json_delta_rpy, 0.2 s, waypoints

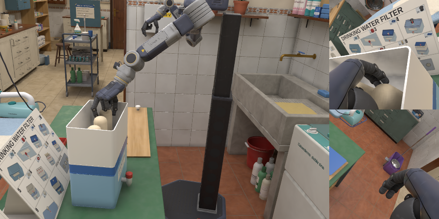R 387 -335 475, 0 0 -100, 94 33 0, 53, tips 15 13 124, 24 81 126, 7 81 125, -10 40 66, -21 39 59. L 357 623 280, 0 0 -100, -73 -68 0, 52, tips 15 -14 125, 24 -81 126, 6 -80 126, -10 -43 56, -22 -42 51. Base. Camera -23 1652 740, 13 -92 -37, -98 -16 6

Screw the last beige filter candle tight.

{"right": {"position": {"x": -0.1, "y": 0.0, "z": 0.2}, "thumb": {"thumb_x": -0.2, "thumb_y": -0.1, "thumb_z": 0.0}, "index": {"index_x": 0.7, "index_y": 0.0, "index_z": 0.0}, "middle": {"middle_x": -0.1, "middle_y": 0.2, "middle_z": 0.0}, "ring": {"ring_x": -0.1, "ring_y": 0.0, "ring_z": -0.1}, "little": {"little_x": 0.1, "little_y": 0.2, "little_z": -0.3}}, "left": {"position": {"x": 0.2, "y": 0.6, "z": 0.1}, "rotation": {"roll": 0.0, "pitch": 0.1, "yaw": 9.4}, "grip": 0.57, "thumb": {"thumb_x": -0.2, "thumb_y": 1.8, "thumb_z": 0.0}, "index": {"index_x": 0.0, "index_y": -0.3, "index_z": 0.0}, "middle": {"middle_x": 0.0, "middle_y": -1.2, "middle_z": 0.0}, "ring": {"ring_x": 0.0, "ring_y": 1.6, "ring_z": 5.2}, "little": {"little_x": 0.5, "little_y": 2.1, "little_z": 4.6}}, "base": {"forward": 0.0, "left": -0.1, "turn_left": 0.0}}
